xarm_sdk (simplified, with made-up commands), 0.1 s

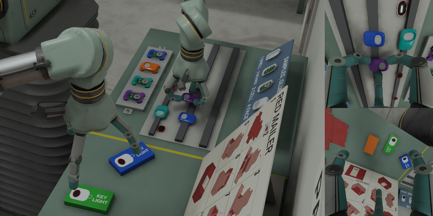R 465 -411 220, 0 0 -100, 0 100 0, 142, tips 0 -82 147, 71 41 147, -71 41 147. L 519 31 22, 0 0 -100, -84 -54 0, 39, tips 0 27 133, 24 -14 133, -23 -14 133. Camera 821 -1009 946, -26 70 -66, 93 36 2
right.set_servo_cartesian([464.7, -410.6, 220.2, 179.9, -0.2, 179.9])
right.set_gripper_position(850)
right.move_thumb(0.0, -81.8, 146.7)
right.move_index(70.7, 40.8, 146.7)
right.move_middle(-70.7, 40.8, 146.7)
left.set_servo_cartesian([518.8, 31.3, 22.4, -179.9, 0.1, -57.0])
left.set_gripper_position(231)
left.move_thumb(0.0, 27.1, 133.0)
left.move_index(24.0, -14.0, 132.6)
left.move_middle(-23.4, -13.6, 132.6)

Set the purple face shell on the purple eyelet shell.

right.set_servo_cartesian([464.3, -410.5, 220.4, 179.9, -0.2, 179.9])
left.set_servo_cartesian([471.4, 21.8, 28.1, -179.9, 0.1, -57.0])
left.set_gripper_position(141)
left.move_thumb(0.0, 22.5, 130.9)
left.move_index(18.0, -10.4, 129.4)
left.move_middle(-17.3, -10.0, 129.4)
